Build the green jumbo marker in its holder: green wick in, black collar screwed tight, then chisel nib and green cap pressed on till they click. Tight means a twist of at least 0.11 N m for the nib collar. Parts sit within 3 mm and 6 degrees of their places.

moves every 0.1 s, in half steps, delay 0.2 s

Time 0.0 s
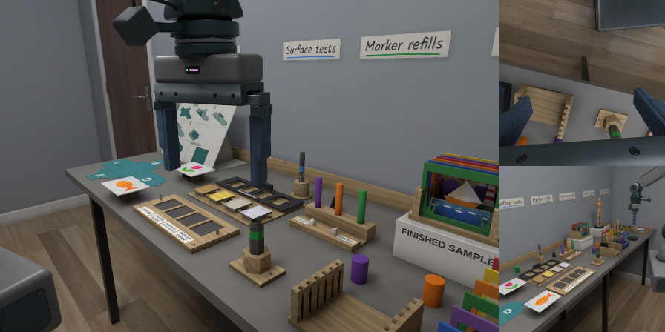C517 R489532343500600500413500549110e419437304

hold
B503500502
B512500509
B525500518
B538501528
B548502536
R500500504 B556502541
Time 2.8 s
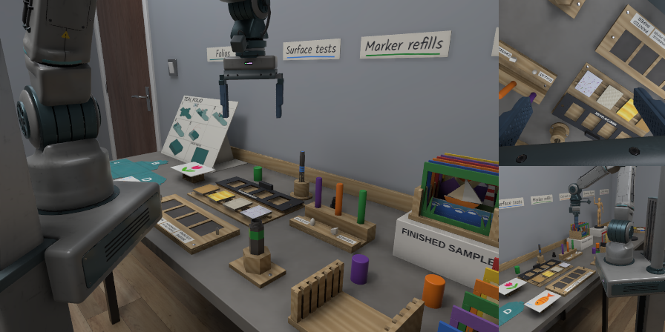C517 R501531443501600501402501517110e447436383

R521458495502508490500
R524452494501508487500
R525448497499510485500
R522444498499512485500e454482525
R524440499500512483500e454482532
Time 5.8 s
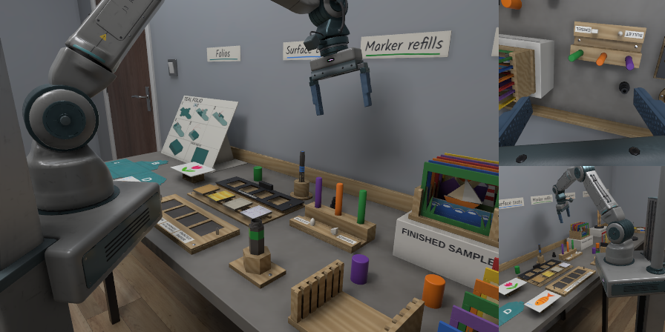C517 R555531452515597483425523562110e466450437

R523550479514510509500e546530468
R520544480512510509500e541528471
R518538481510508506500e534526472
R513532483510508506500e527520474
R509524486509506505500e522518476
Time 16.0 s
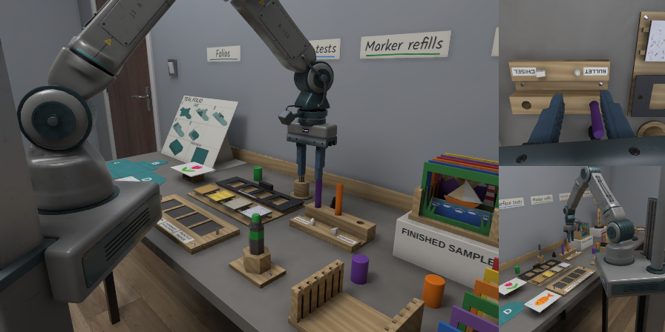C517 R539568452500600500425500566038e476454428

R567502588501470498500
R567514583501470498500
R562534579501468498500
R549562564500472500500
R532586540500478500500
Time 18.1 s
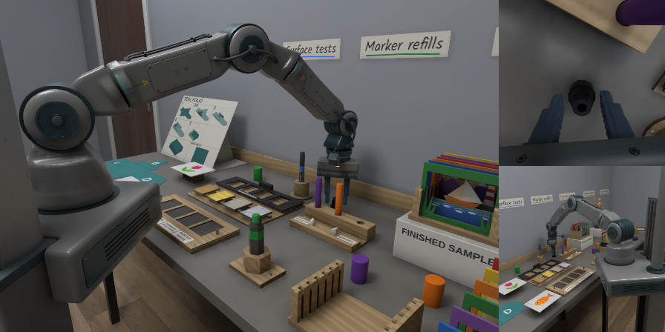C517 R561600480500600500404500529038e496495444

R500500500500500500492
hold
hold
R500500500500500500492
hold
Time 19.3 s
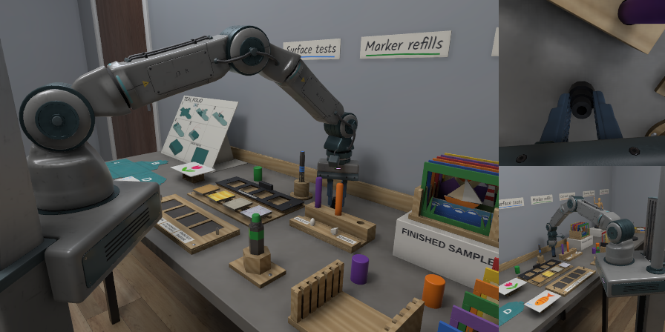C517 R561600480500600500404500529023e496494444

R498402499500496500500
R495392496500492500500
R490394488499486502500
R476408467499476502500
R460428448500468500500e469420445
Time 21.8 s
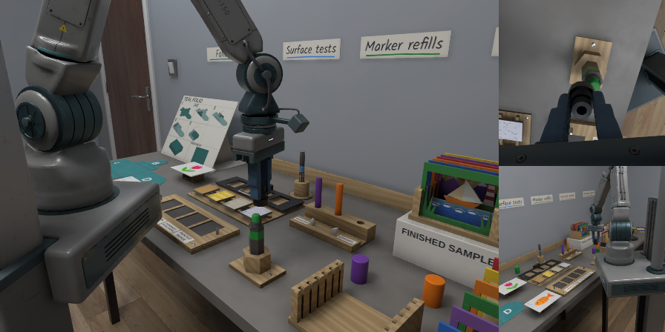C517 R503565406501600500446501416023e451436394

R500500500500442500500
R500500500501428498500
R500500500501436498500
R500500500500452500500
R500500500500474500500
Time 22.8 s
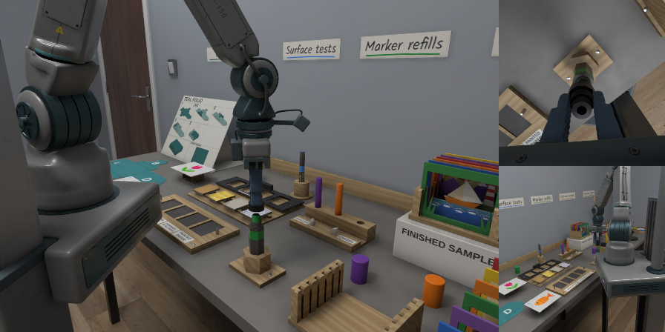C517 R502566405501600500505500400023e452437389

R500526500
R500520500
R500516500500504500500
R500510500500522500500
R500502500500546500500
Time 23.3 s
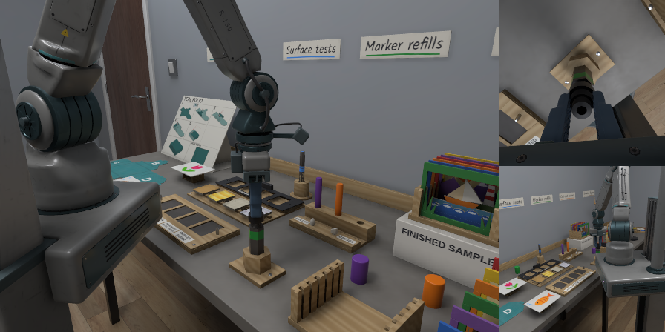C517 R502573405500600500505500400023e457440389

R500502500499576502500
R500502500499598502500
R500502500499608502500
R500502500500612500500
R500502500500612500500
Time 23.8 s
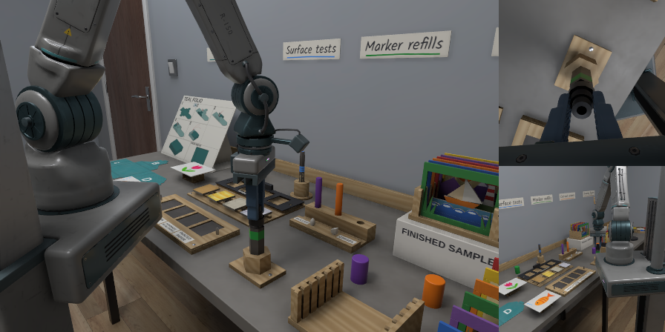C517 R502573405500600500448500415023e458439395

R500502500499612502500
R500502500499612502500
R500502500499612502500
R498502499499610502500
R499502497499610502500
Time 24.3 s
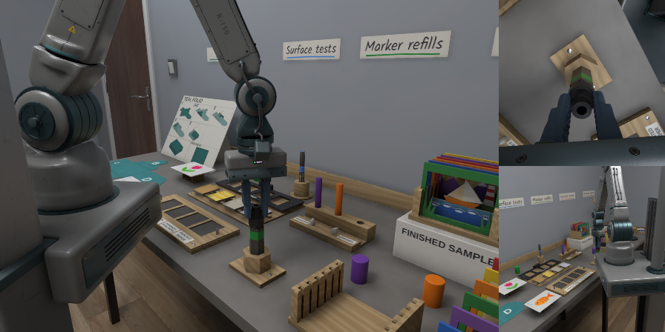C517 R502574405500600501400500498023e458439403

R499502497499612502500
R498502499499612502500
R500502500499612502500
R500502500499610502500e503502527
R500502500499610502500
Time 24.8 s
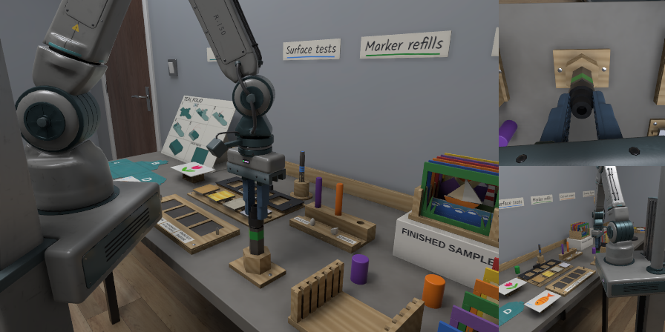C517 R502574405500600501444500583023e458439411

R498502499500612500500
R498502499498612499500
R500502500498612499500
R501502498499610502500
R501502498500610500500
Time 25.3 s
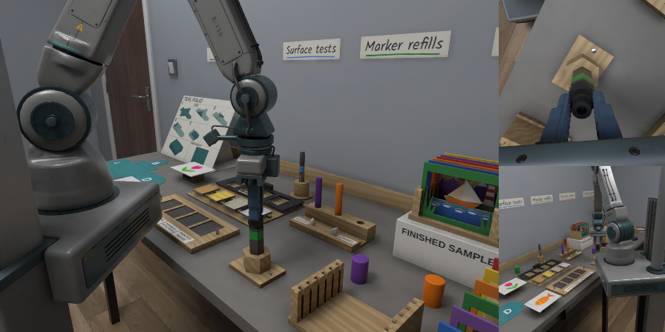C517 R502574405500600500540499592023e458440419

R501502498500610500500
R498502499498612499500
R500502500498612499500
R500502500500610500500
R501502498500610500500
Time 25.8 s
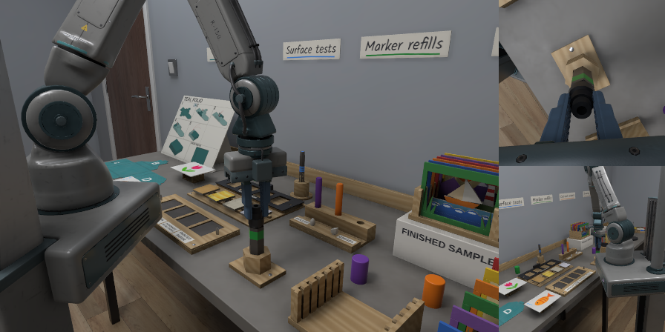C517 R502574405500600500599500515023e459442429

R501500498500610500500
R501500498500610500500
R501500498498610499500
R501500498498610499500
R501500498498608499500e503524544
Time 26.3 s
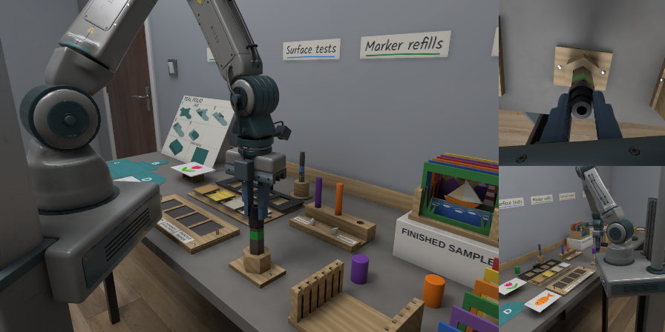C517 R502574405500600501567501425023e459447441

R501500498498590499500
R501500498498564499500
R503500499498534499500
hold
R501500498498502499500
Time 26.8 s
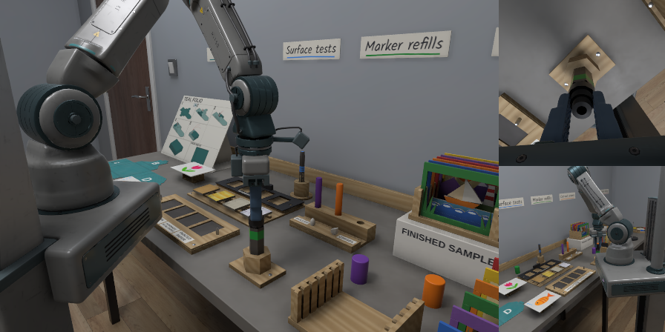C517 R502574405500600501498501400023e460451448

hold
R501500498500500500510
hold
hold
R500502500498498499500
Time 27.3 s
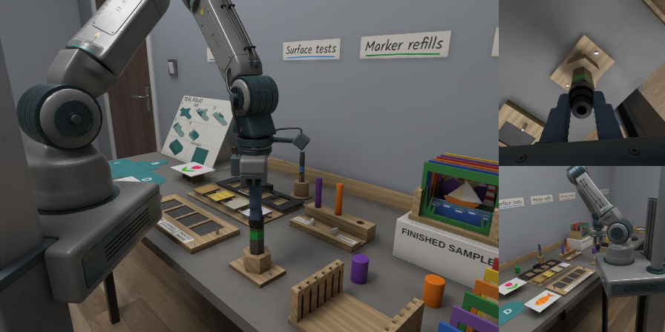C517 R502574405500600501492501400033e460452449

R500502500498494499500
R499500502500476500500
R499498502500454500500
R498500499500426500500
R500500500500404500500
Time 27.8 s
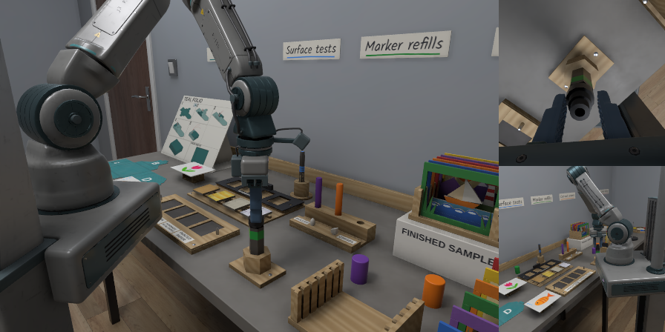C517 R502574405500600500504500400033e460450447

R500500500500392500500
R500498500500388500500
R500500500500390500500
R500500500500390500500
R500500500500390500500
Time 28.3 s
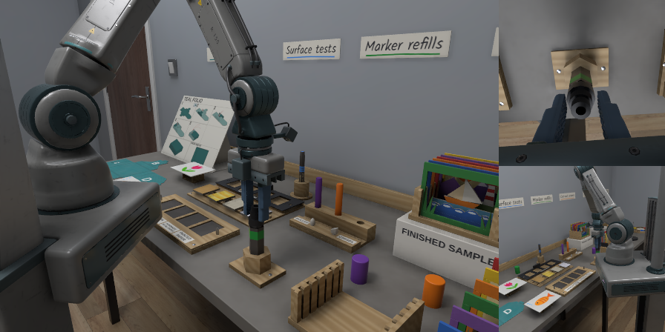C517 R502574405500600500581500441033e459445436

R500498500502390501500
R500498500499390502500
R500500500500390500500
R500500500500390500500
R498500499500390500500
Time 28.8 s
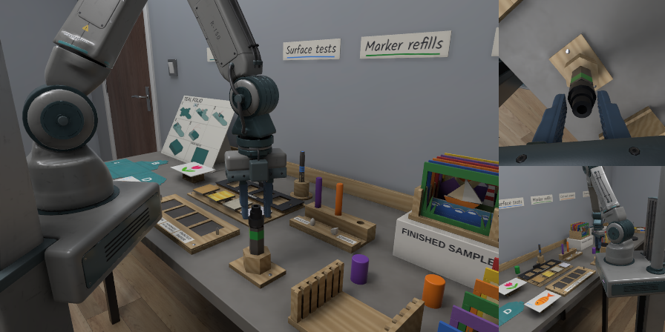C517 R502574405500600500593500536033e459441425

R500500500500390500500
R500500500500390500500
R500500500500390500500
R500500500500390500500
R500500500500390500500
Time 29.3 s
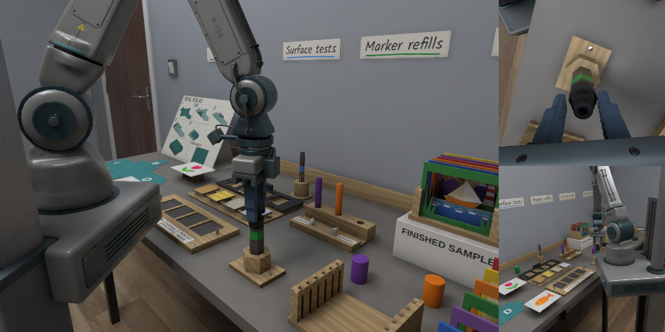C517 R502574405501600500520500598033e459439416

R500498500500390500500
R499498502500390500500
R499500502500390500500
R498500499500392500500
R498500499500390500500
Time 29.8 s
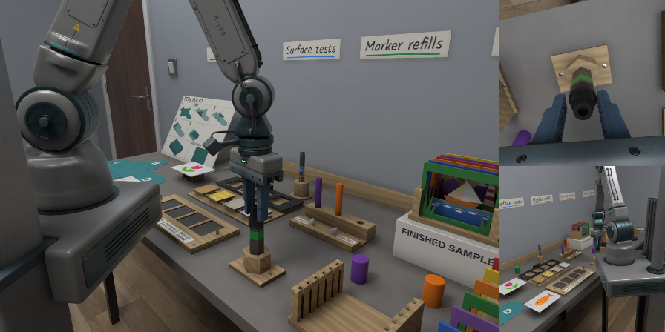C517 R502574405501600500428500569033e458439408

R500500500500390500500
R500500500500390500500
R500500500500390500500
R500500500502390501500
R500500500502390501500
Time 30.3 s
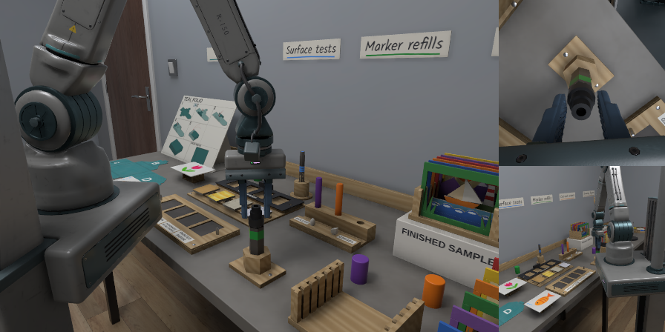C517 R502574405500600500403500477033e458439400

R500500500500390500500
R499500502501390498500
R499500502501394498500
R500500500500414500500
R500500500500436500500
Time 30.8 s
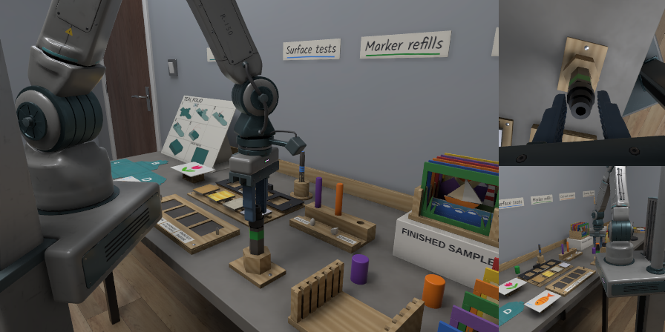C517 R502574405500600500467500406033e458440391

R500498500500466500500
R498500499500488500500
R500500500
R500500500500500500492
hold
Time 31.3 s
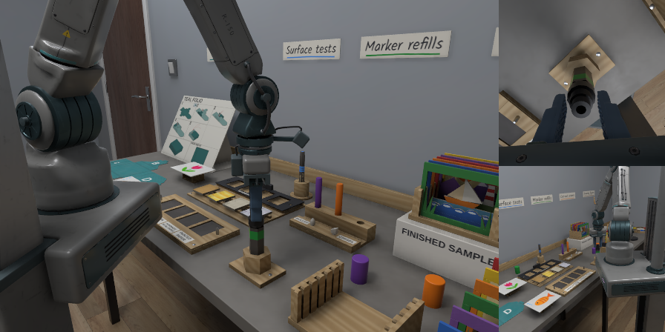C517 R502574405500600500506500400033e458441389

R500500500500502500492
hold
hold
R500500500
R500500500500500500492
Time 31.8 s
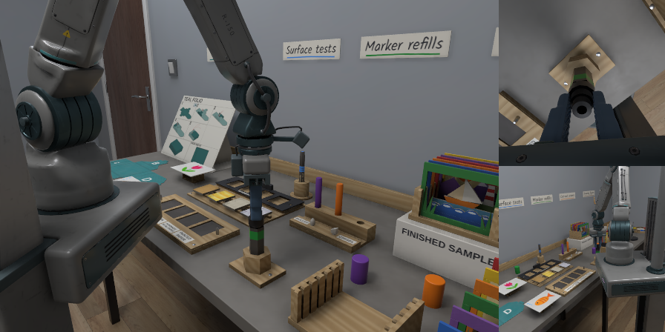C517 R502574405500600500505500400023e458441389

hold
hold
R500500500500522500500
R500500500500548500500
R500500500500578500500
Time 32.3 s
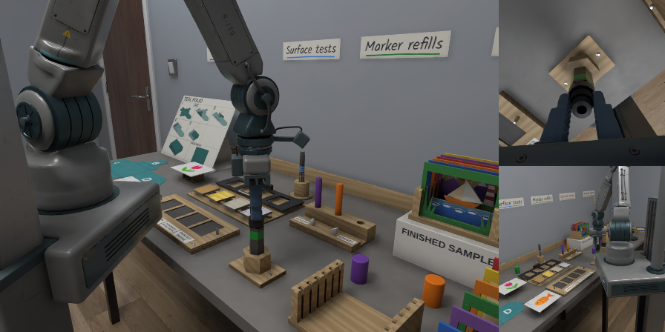C517 R502574405500600500504500400023e458441389

R499500502500598500500
R499500502500608500500
R499500502500610500500
R502502501500610500500
R502502501500612500500
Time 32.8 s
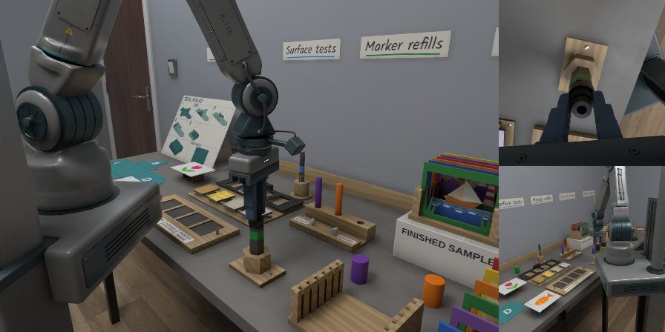C517 R502574405500600500439500421023e458439395

R502502501500612500500
R500502500500610500500
R500502500500610500500
R501502498499612502500
R501502498499612502500
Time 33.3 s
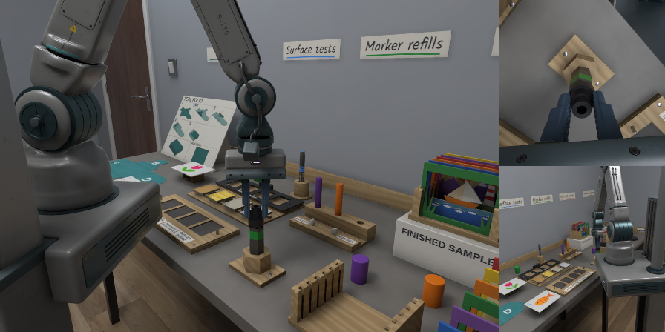C517 R502574406500600500402500519023e458439405

R501502498499610502500
R501502498498610499500
R501502498498610499500
R501502498500612500500
R499502497499612502500
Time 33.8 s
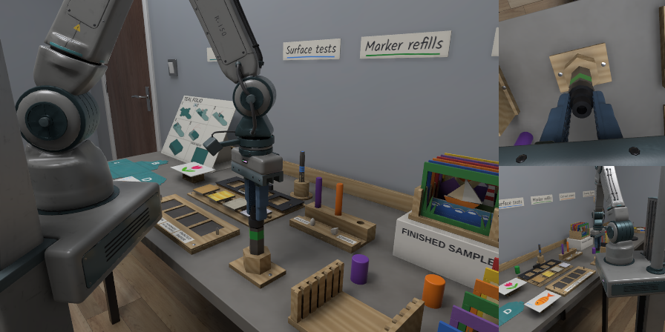C517 R502574405500600500464500593023e459439413

R499502497499610502500
R498502499500610500500
R498502499500610500500
R498502499499610502500
R498502499499610502500e502508533
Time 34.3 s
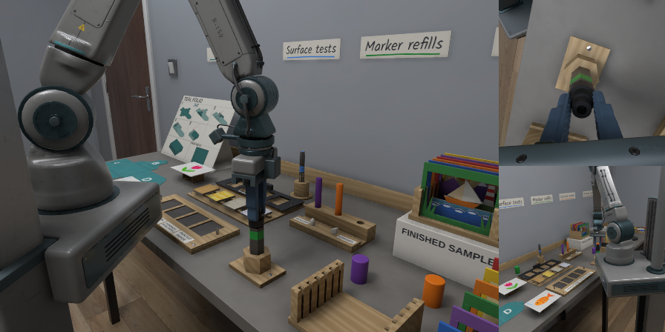C517 R502574405500600501551499586023e459440420

R498502499500612500500
R498502499500612500500
R498502499499610502500
R498502499499610502500
R498502499499610502500
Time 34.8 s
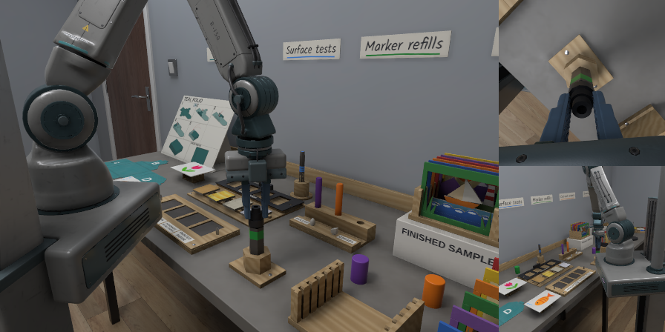C517 R502574405500600501600500492023e459443432

R498502499499612502500
R498502499499612502500
R497502501500610500500
R497502501498606499500
R500502500499588502500
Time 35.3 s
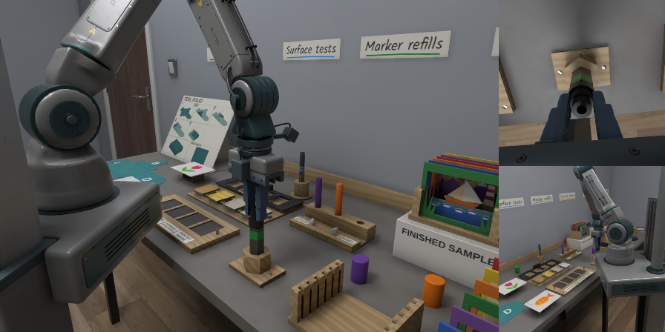C517 R502574405500600501546501411023e460448444

R500502500499566502500
R500502500500536500500
hold
hold
R500500500500498500510
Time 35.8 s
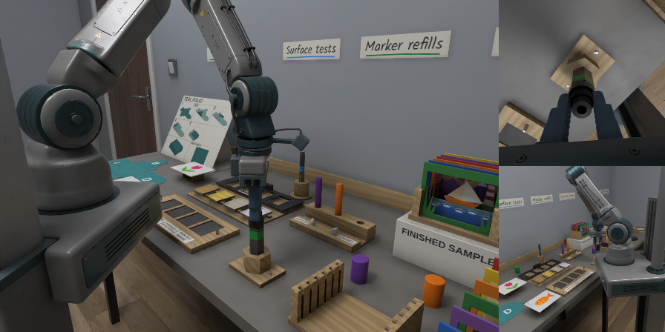C517 R501574406500600500488500401023e460452450

hold
hold
hold
R500500500500496500500
R500500500500478500500
R500500500500454500500
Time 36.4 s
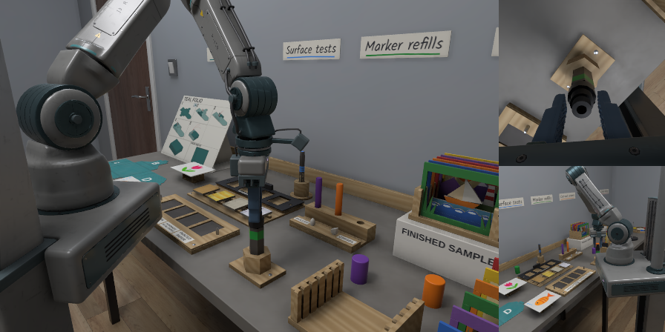C517 R501574406500600500489500401033e460452450

R500500500500424500500
R500500500500402500500
R500500500500392500500
R500500500500390500500
R500500500500388500500
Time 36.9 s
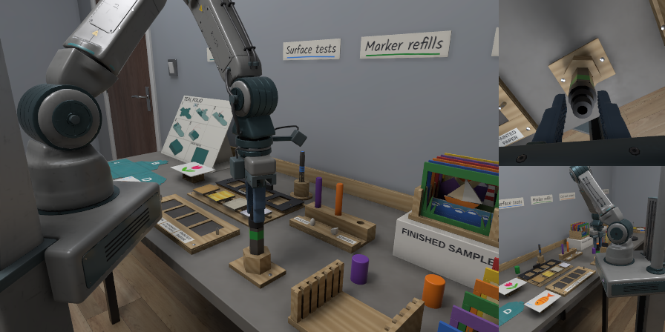C517 R501574406500600500548500412033e459447442

R501500498500388500500
R500500500500390500500
R500498500500390500500
R498498499500388500500
R500500500500390500500
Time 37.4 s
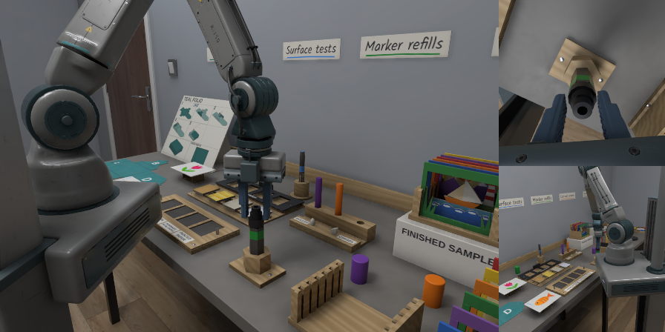C517 R502575406500600500600500493033e459443430

R500500500500390500500
R500500500500390500500
R500500500500388500500
R500500500500388500500
R500500500500390500500
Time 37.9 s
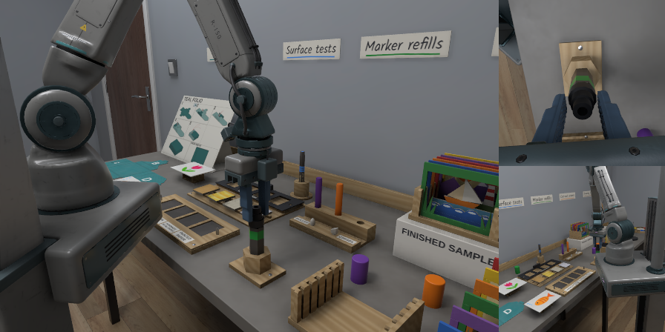C517 R502574405501600500559500581033e459440420

R500500500500390500500
R500500500500390500500
R500498500500390500500
R500500500500390500500
R500500500500390500500
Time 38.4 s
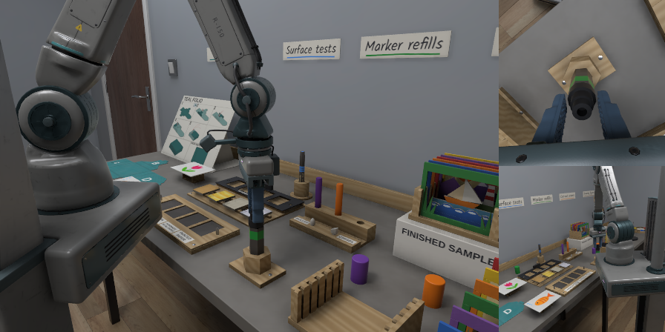C517 R502574405501600500463500593033e459439412

R500500500500388500500
R500498500500388500500
R500500500500390500500
R500500500500390500500
R500500500500390500500
